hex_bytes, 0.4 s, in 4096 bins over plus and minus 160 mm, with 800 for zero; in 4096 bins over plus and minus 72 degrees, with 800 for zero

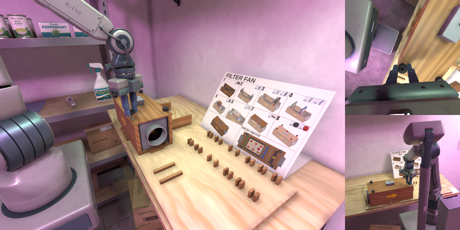R -157 223 523, 1 100 0, 51 0 86, 25. Base. Camera 416, -2 42 91, 100 4 0

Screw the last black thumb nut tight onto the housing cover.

800802860800800800FFA800800800
